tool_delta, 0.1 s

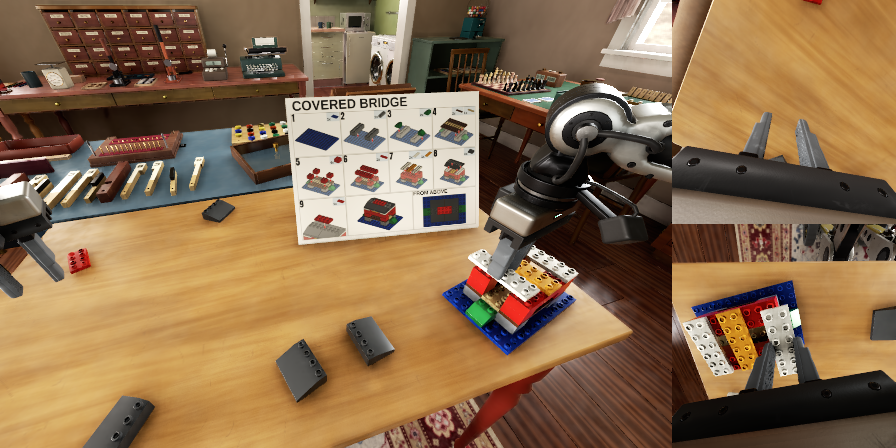R 248 298 283, -1 100 0, -87 -1 -49, 25. L -405 286 247, 0 100 0, 77 0 64, 33. Base. Camera 408, 0 62 79, 100 0 0

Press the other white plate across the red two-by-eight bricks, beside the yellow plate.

R506485511501501499491 L500500500 B500500500
